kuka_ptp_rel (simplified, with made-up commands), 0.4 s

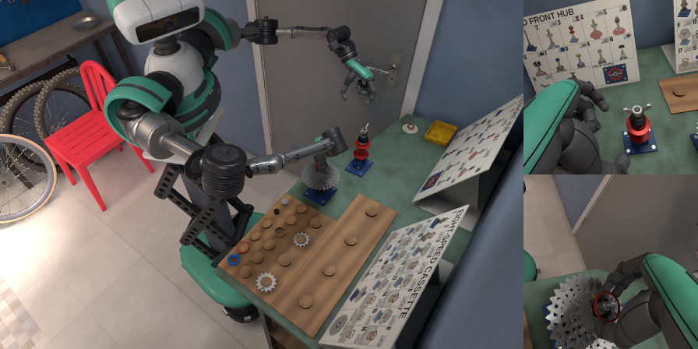R joints 90 28 -107 82 129 -56 -73, 444 -5 152, -1 1 -100, -34 94 1, 36, tips 15 21 124, 24 71 125, 6 72 125, -10 43 56, -22 42 51. L joints 45 59 -39 101 79 -60 25, 525 213 251, -8 -42 -90, -98 19 -1, 40, tips 15 -9 117, 15 -85 118, 6 -43 75, -9 -40 66, -21 -39 60. Torso joints 382. Base. Camera 567 -792 995, -26 62 -74, 95 28 -10

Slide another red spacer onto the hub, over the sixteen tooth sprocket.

R: PTP_REL {A1 -0.26, A2 -0.48, A3 -0.20, A4 -0.52, A5 -0.41, A6 -0.08, A7 0.19}
R: GRIP(20.6)
L: GRIP(40.2)
